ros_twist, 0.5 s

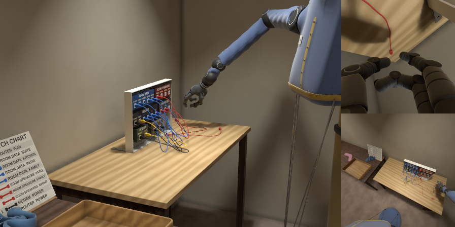R 586 -924 972, 51 -43 -75, 86 30 41, 0, tips 0 -29 170, 15 12 178, -15 -25 119. Base. Camera 826 1847 1573, -4 -97 -23, -100 4 0

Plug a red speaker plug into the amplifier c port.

twist: {linear: {x: 0.126, y: -0.207, z: -0.121}, angular: {x: 0.14, y: -0.01, z: -0.37}}
gripper: {position: 0.000}
thumb: {thumb_x: 0.000, thumb_y: 0.000, thumb_z: 0.000}
index: {index_x: 0.000, index_y: 0.000, index_z: 0.000}
middle: {middle_x: 0.000, middle_y: 0.000, middle_z: 0.000}
cmd_vel: {linear: {x: 0.000, y: 0.000}, angular: {z: 0.000}}
